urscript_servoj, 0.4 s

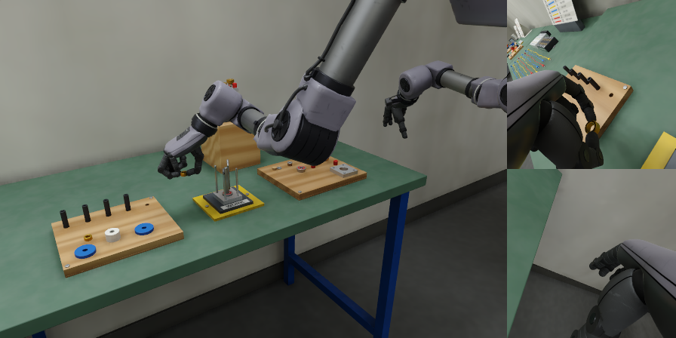R joints 20 0 75 163 55 -172, 612 -203 945, 4 -22 -97, 99 -12 7, 96, tips 15 -12 123, 26 105 124, 5 106 125, -16 106 122, -40 102 103. L joints 3 24 83 -13 -81 82, 427 545 958, 1 1 -100, -16 -99 -1, 5, tips 15 -32 108, 22 -58 110, 5 -45 63, -12 -61 98, -28 -40 51. Torso joints 644. Base. Camera -494 620 1365, 88 -25 -40, -28 -96 -3
servoj([0.3487, 0.0001, 1.3080, 2.8400, 0.9686, -3.0064]) # right
rq_move(0) # right
set_thumb([0.015, -0.012, 0.123]) # right
set_index([0.026, 0.105, 0.124]) # right
set_middle([0.005, 0.106, 0.125]) # right
set_ring([-0.016, 0.106, 0.122]) # right
set_little([-0.040, 0.102, 0.103]) # right
servoj([0.0602, 0.4268, 1.4559, -0.2220, -1.4062, 1.4397]) # left
rq_move(241) # left
set_thumb([0.015, -0.032, 0.108]) # left
set_index([0.022, -0.058, 0.110]) # left
set_middle([0.005, -0.045, 0.063]) # left
set_ring([-0.012, -0.061, 0.098]) # left
set_little([-0.028, -0.040, 0.051]) # left
set_torso([0.644])
set_base([0.000, 0.000, 0.0000])

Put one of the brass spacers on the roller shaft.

servoj([0.1457, 0.2002, 1.5106, -0.4498, -1.6184, 1.4855]) # left
rq_move(255) # left
set_thumb([0.017, -0.039, 0.106]) # left
set_index([0.021, -0.050, 0.106]) # left
set_ring([-0.013, -0.061, 0.098]) # left
set_base([0.000, 0.000, 0.0004])
